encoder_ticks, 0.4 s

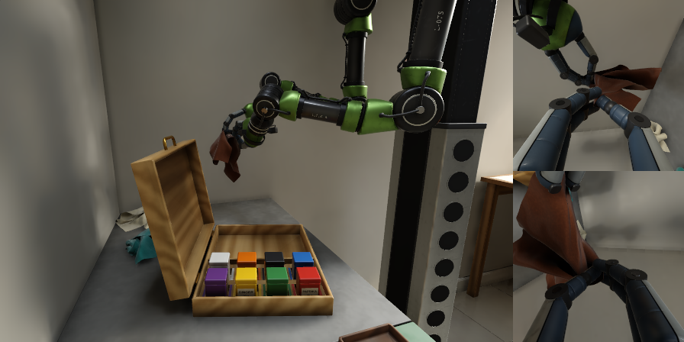R joints 0 -9 122 3 -91 -7, 551 -199 330, 88 12 -47, 46 6 88, 0, tips 0 -5 146, 12 1 145, -12 5 148. L joints -19 -1 102 30 -72 -53, 512 -95 316, 36 -92 -16, -2 16 -99, 0, tips 0 4 146, 12 -4 148, -12 -4 147. Torso joints 832. Base. Camera 530 827 399, -8 -97 -22, -100 9 0
2049,1942,3440,2082,1012,1967,0,0,-5,146,12,1,145,-12,5,148,1831,2031,3205,2393,1227,1445,0,0,4,146,12,-4,148,-12,-4,147,832,0,0,2048

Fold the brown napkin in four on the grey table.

2059,1939,3424,2092,1028,1944,0,0,12,136,12,-9,141,-12,-11,140,1759,2030,3316,2215,1090,1727,0,0,-14,136,12,11,140,-12,9,141,832,0,0,2048
